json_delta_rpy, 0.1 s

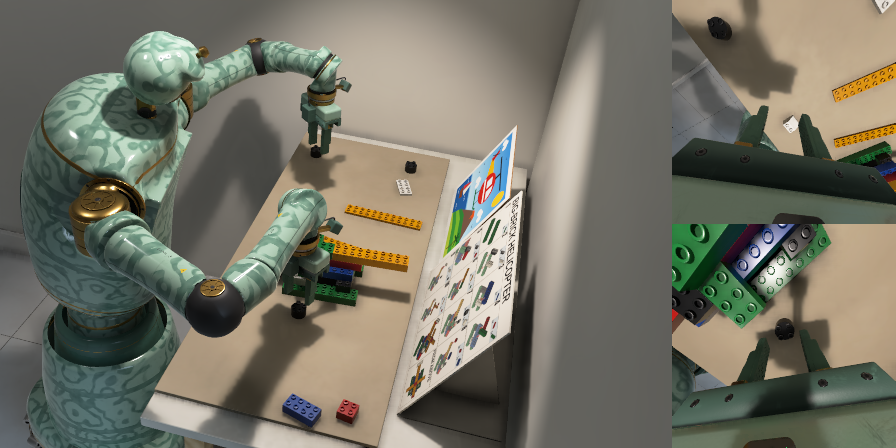R 484 -169 68, 1 -1 -100, 84 -54 1, 43. L 476 300 140, 1 0 -100, 62 -79 1, 43. Base. Camera 569 -1273 1084, -2 80 -60, 99 7 7

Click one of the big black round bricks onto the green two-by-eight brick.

{"left": {"position": {"x": -2.6, "y": 27.4, "z": -5.2}, "rotation": {"roll": 0.1, "pitch": 0.1, "yaw": 3.3}}}
